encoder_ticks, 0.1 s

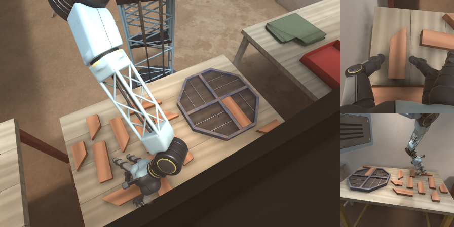R joints 28 93 46 63 74 -66 34, 883 -223 857, 12 -56 -82, -97 -24 3, 64, tips 0 -45 176, 30 125 157, 0 42 178, -30 125 157. Torso joints 789. Base. Camera 983 -105 1586, -47 12 -88, 22 97 1
2364,3109,2567,2763,2885,1293,2440,64,0,-45,176,30,125,157,0,42,178,-30,125,157,789,0,0,2048

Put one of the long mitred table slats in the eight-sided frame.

2358,3129,2560,2743,2878,1305,2441,64,0,-45,176,30,124,157,0,43,178,-30,125,157,789,0,0,2048
